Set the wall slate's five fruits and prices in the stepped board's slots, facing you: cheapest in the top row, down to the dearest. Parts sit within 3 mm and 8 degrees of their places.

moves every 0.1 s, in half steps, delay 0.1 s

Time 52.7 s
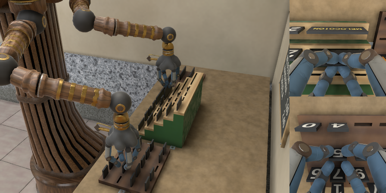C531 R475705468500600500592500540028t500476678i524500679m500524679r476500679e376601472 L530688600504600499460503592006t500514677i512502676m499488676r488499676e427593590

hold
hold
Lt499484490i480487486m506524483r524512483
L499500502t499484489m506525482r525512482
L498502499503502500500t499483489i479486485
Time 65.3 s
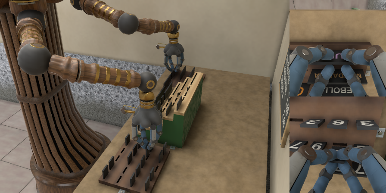C531 R500697489501598483592506538007t500486677i513498677m499513677r487501677e403592478 L547705689506600497460505592028t500524679i524500679m500476679r476500679e476606616

R502422528i481505488m502480487e507460504
R506428551e519464509
R512434574e531468514
R513450591500500503500i482506489m503481488r520495488e542478518
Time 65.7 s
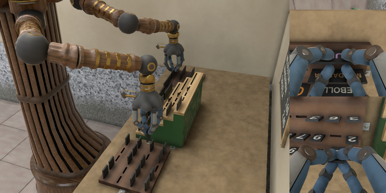C531 R501682499501598483592506538007t500486677i513498677m499513677r487501677e405583479 L547705689506600497460505592028t500524679i524500679m500476679r476500679e476605617

R515460595e551482524
R514470597500500503500e560490529
R515476601502500504500e563498531
R514484603i483507489m503482488r519494487e568502535
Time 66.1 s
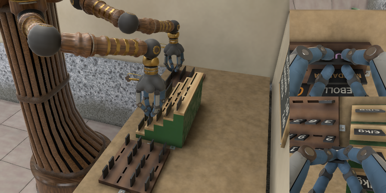C531 R505675520499599483592508538007t500486677i513498677m499513677r487501677e417579484 L547705689506600497460505592028t500524679i524500679m500476679r476500679e476605617

R515492604500502503500e568506538
R514500603e568512541
R514510600502500501500e567518542
R511522581e555518537
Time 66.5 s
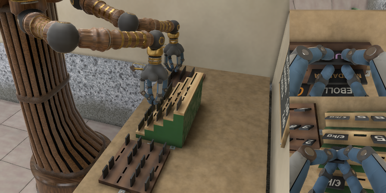C531 R509675542497598483592509537007t500486677i513498677m499513677r487501677e430580492 L547705689506600497460505592028t500524679i524500679m500476679r476500679e476605616

R508536560i482508489m504481488r520493487
R504544532
R499544513
R497538503
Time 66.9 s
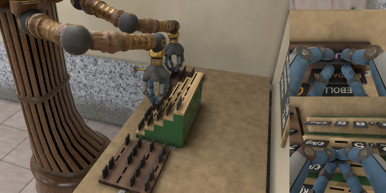C531 R510684550497599483592509537007t500486677i513498677m499513677r487501677e436586496 L548705689506600497460505592028t500524679i524500679m500476679r476500679e476605616

R499526502
R497512503i482509489r520492487
hold
hold
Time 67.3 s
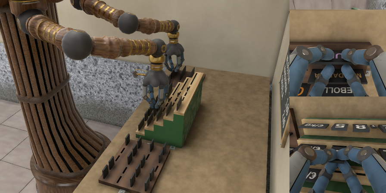C531 R510688550497599483592509538007t500486677i513499677m499513677r487501677e436589496 L547705689506600497460505592028t500524679i524500679m500476679r476500679e476605616

Rm505482489r520491487
hold
R502500501499498502500
R502504501499496504500
R500508503t499513492i483510489
R500508503
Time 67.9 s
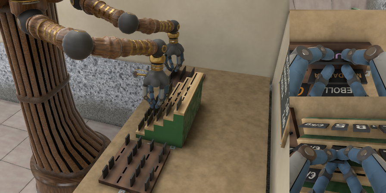C531 R511689550495598483591511539007t500486677i513499677m499513677r487501677e437590497 L547705689506600497460505592028t500524679i524500679m500476679r476500679e476605616

R499508502t499513492m506482489r519490487
R499508502
R497510503e507506504
R497508503e507506504
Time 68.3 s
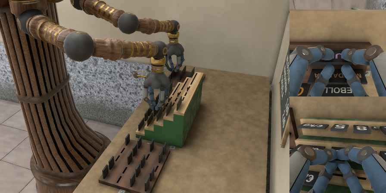C531 R511691550495598483591511539007t500486677i513499677m499513677r487501677e438591497 L547705689506600497460505592028t500524679i524500679m500476679r476500679e476605616

R499504502e505504504
Rt499513492i483511489r519489487
hold
hold
